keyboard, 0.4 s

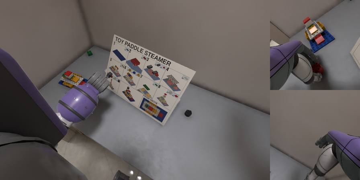R 381 15 204, 0 100 0, 50 0 87, 96, tips 15 -12 123, 21 106 124, 4 106 125, -13 107 122. L -238 594 371, 0 100 0, 92 0 -39, 24, tips 16 -27 124, 24 -66 125, 6 -65 125, -10 -40 64. Base. Head 30 55. Camera 614, 0 82 57, 100 0 0

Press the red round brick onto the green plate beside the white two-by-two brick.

L> r1 x16 thumb 1 -4 -3 index -1 5 -1 middle -1 4 -2 ring 0 0 -4
